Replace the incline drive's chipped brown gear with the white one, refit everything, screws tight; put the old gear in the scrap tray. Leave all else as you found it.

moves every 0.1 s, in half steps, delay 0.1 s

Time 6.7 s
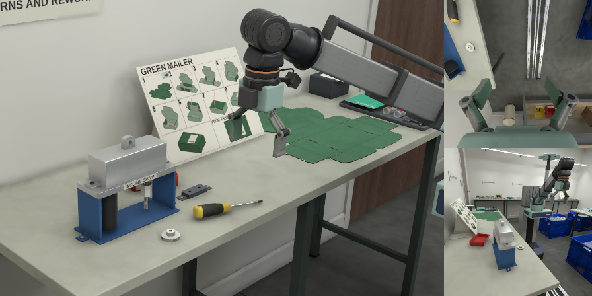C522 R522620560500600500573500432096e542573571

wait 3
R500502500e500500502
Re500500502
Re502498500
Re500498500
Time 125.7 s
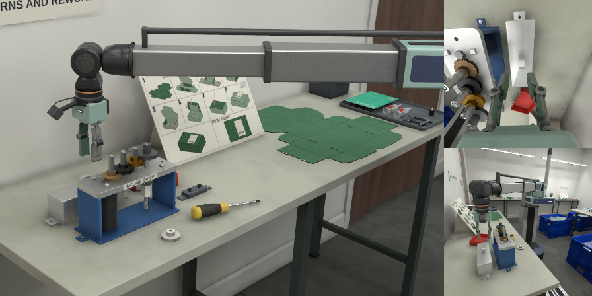C522 R429655635500600500427500568036e454598636

R631416496
R633438497
R623456497
R592482498
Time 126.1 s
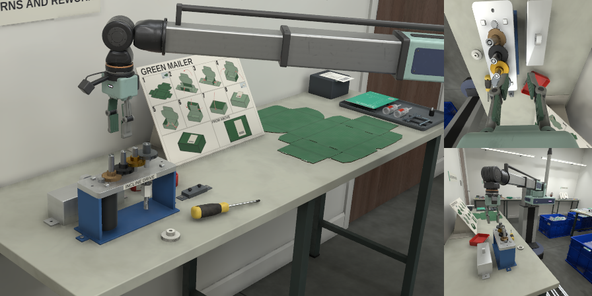C522 R448641634500600500427500568036e473585635

R562500498
R533510499
hold
hold
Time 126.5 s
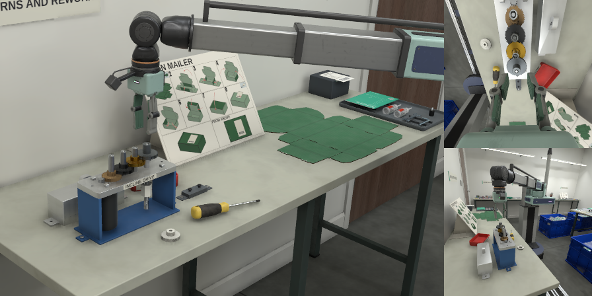C522 R461639634500600500427500568036e486583635

hold
hold
R500520500
R500540500
R498558500
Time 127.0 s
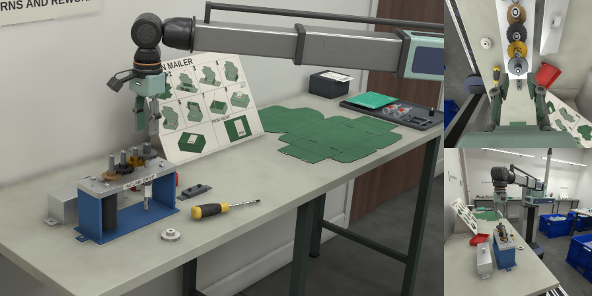C522 R461640634500600500427500568036e486584635

R498560500
R500552500
R500538500
R500524500
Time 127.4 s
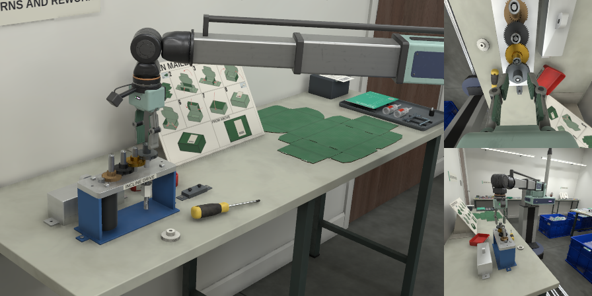C522 R461649634500600500427500568036e486592635

R500514500
hold
hold
R500500500500500500481
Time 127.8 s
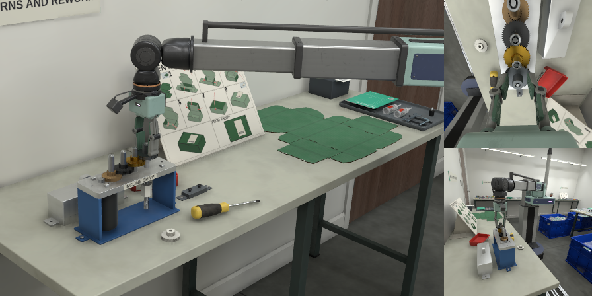C522 R461652634500600500427500568036e486595635

hold
hold
hold
hold
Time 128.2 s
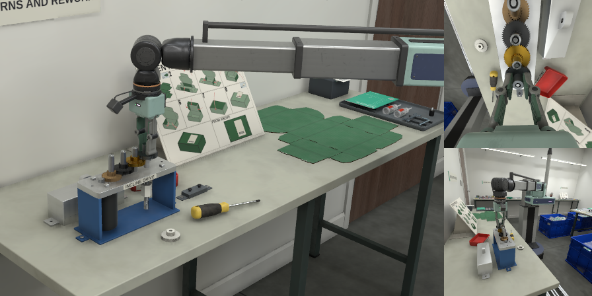C522 R461652634500600500427500568020e486595635

hold
R500484500500500500496
R500466500
R500434500
R502410502
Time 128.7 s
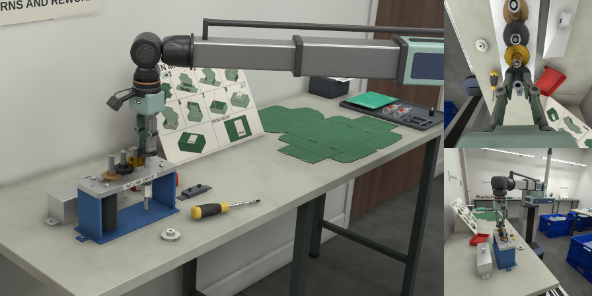C522 R461649634500600500427500568020e486594635

R511396506
R524398513
R550442526
R574498539
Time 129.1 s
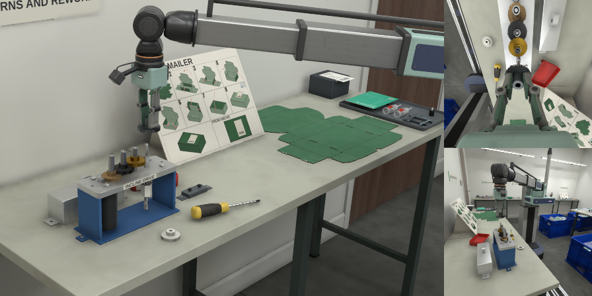C522 R463634635500600500427500568020e487580635

R592560549
R601600555
R605622556
R605632556
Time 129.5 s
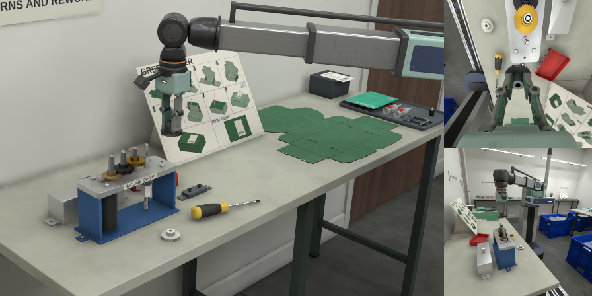C522 R478643643500600500427500568020e500584642

R605632556
R601630553
R596622550
R587614546
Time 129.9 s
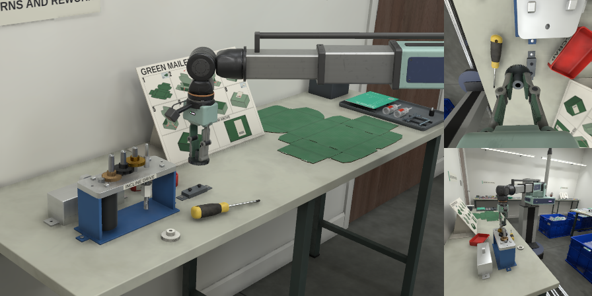C522 R494664652500600500427500568020e517603649

R572602537
R559592532
R544580523
R530568514
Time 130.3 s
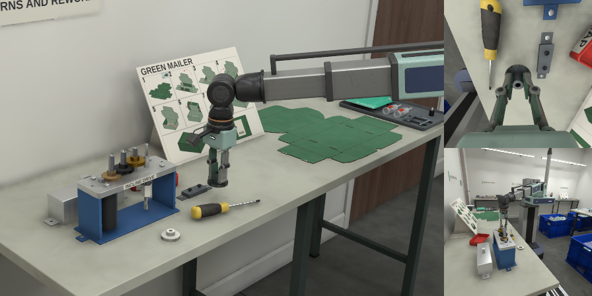C522 R506681658500600500427500568020e529618655

R517552508
R507540504
hold
hold
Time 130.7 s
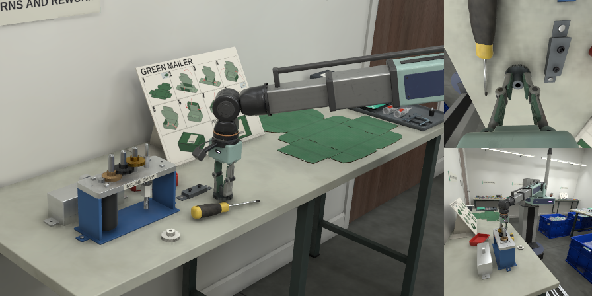C522 R509690659500600500427500568020e533627657

R500502500
hold
hold
R500500500500500500513
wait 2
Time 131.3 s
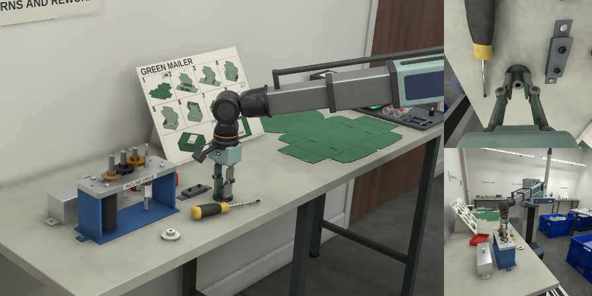C522 R509691659500600500427500568021e533628657

hold
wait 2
R500492500
R500478500
R500456500
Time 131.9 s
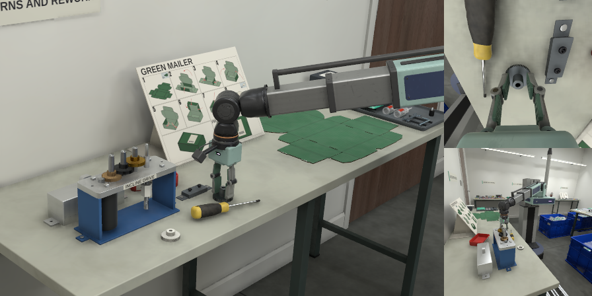C522 R509691659500600500427500568033e533628657

R498432498
R487406491500500500503
R471384482
R447374469
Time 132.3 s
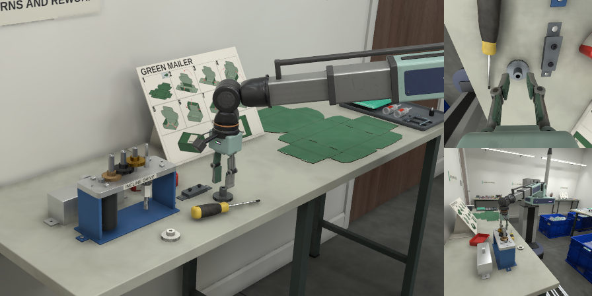C522 R508681659500600500427500568033e533620656

R424376454
R402386441
R385398432
R376406426
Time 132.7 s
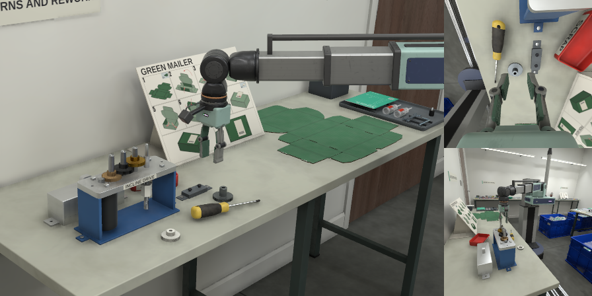C522 R498661653500600500427500568036e523603651

R371412423
R371418423
R373426423
R380444429
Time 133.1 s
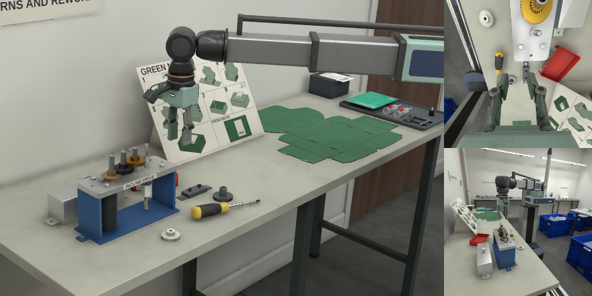C522 R478647641500600500427500568036e502590641

R389472433
R411508447
R438542463
R466562479
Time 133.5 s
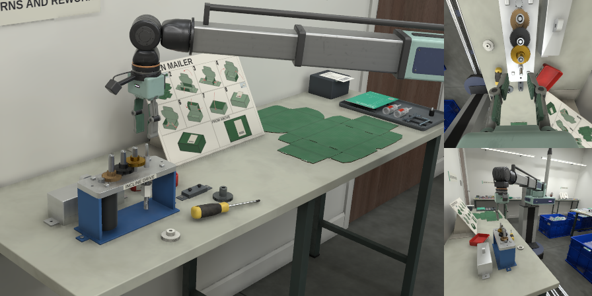C522 R459640630500600500427500568036e484585631

R486568491
R495560497
R500546500
R500532500
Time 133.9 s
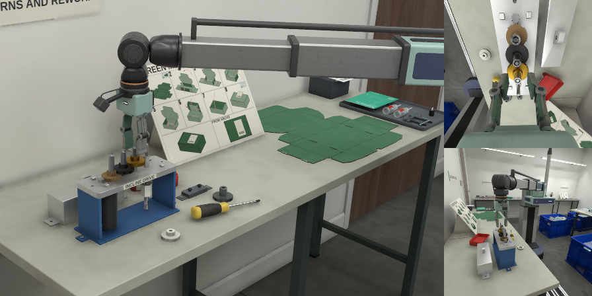C522 R455650627500600500427500568036e480593629

R500518500
R500508500500500500481
hold
hold
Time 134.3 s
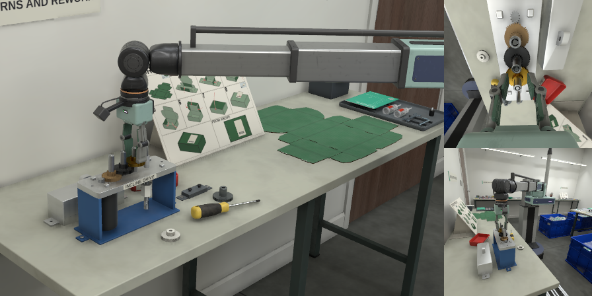C522 R455654627500600500427500568036e480597629

hold
hold
hold
R500500500500500500496
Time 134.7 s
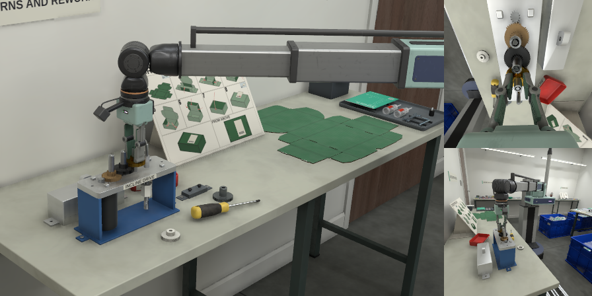C522 R455654627500600500427500568020e480597629

hold
hold
R500484500
R500466500
R500438500
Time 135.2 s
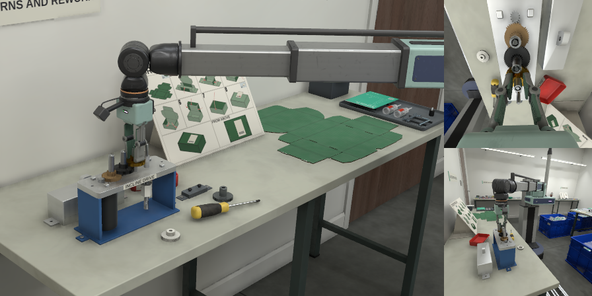C522 R455654627500600500427500568020e480597629

R500414500
R501394494
R501386484
R506416460
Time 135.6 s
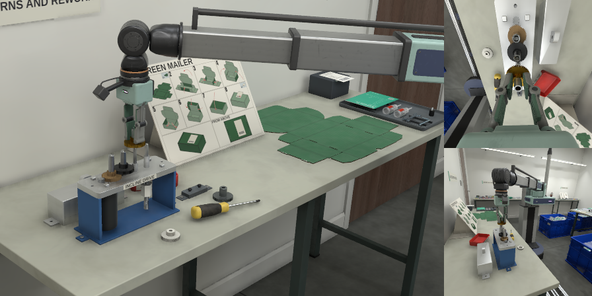C522 R455640627500600500427500568020e480586629

R509462435
R513526407
R516574393
R517610387
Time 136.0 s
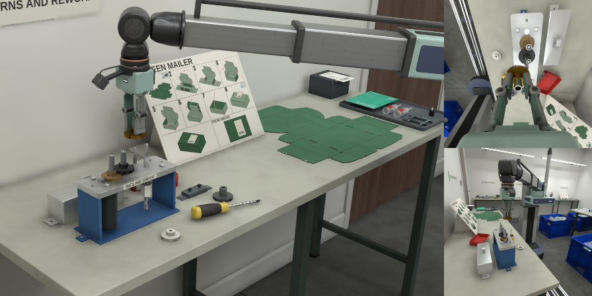C522 R457635616500600500427500568020e481579621

R516628391
R514638403
R512642419
R508640438
